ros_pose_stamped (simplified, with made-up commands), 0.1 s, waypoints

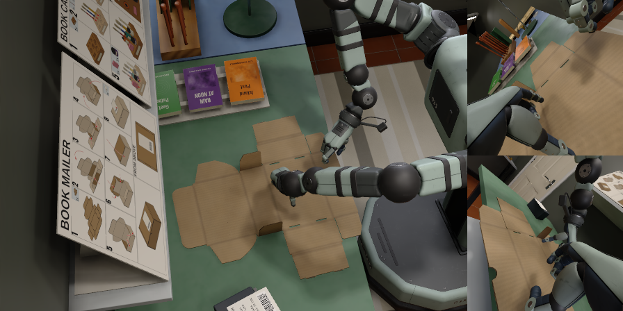R 408 -40 66, 25 18 -95, 80 52 30, 28, tips 13 11 90, 13 68 91, 5 37 63, -9 33 55. L 559 12 43, -1 3 -100, -17 98 4, 60, tips 12 10 103, 13 -89 103, 5 -36 63, -8 -34 56. Base. Camera 802 930 1653, -6 -55 -83, -97 21 -7
right_pose: {position: {x: 0.4075, y: -0.0397, z: 0.0660}, orientation: {x: 0.472, y: 0.868, z: 0.138, w: 0.068}}
right_gripper: {position: 0.0284}
right_thumb: {thumb_x: 0.0130, thumb_y: 0.0114, thumb_z: 0.0903}
right_index: {index_x: 0.0130, index_y: 0.0680, index_z: 0.0913}
right_middle: {middle_x: 0.0049, middle_y: 0.0368, middle_z: 0.0628}
right_ring: {ring_x: -0.0085, ring_y: 0.0334, ring_z: 0.0555}
left_pose: {position: {x: 0.5588, y: 0.0120, z: 0.0429}, orientation: {x: 0.087, y: -0.996, z: -0.018, w: 0.004}}
left_gripper: {position: 0.0603}
left_thumb: {thumb_x: 0.0124, thumb_y: 0.0103, thumb_z: 0.1033}
left_index: {index_x: 0.0130, index_y: -0.0887, index_z: 0.1035}
left_middle: {middle_x: 0.0055, middle_y: -0.0365, middle_z: 0.0627}
left_ring: {ring_x: -0.0084, ring_y: -0.0340, ring_z: 0.0556}
base: {forward: 0.0000, left: 0.0000, turn_left: 0.000}

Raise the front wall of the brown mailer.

right_pose: {position: {x: 0.3955, y: -0.0328, z: 0.0562}, orientation: {x: 0.479, y: 0.864, z: 0.138, w: 0.069}}
right_gripper: {position: 0.0285}
right_thumb: {thumb_x: 0.0129, thumb_y: 0.0111, thumb_z: 0.0900}
right_index: {index_x: 0.0130, index_y: 0.0676, index_z: 0.0923}
right_middle: {middle_x: 0.0049, middle_y: 0.0369, middle_z: 0.0628}
right_ring: {ring_x: -0.0087, ring_y: 0.0332, ring_z: 0.0562}
left_pose: {position: {x: 0.5582, y: 0.0119, z: 0.0428}, orientation: {x: 0.088, y: -0.996, z: -0.016, w: 0.003}}
left_gripper: {position: 0.0600}
left_thumb: {thumb_x: 0.0122, thumb_y: 0.0103, thumb_z: 0.1030}
left_index: {index_x: 0.0132, index_y: -0.0883, index_z: 0.1036}
left_middle: {middle_x: 0.0055, middle_y: -0.0364, middle_z: 0.0627}
left_ring: {ring_x: -0.0084, ring_y: -0.0341, ring_z: 0.0556}
base: {forward: -0.0001, left: 0.0000, turn_left: 0.000}
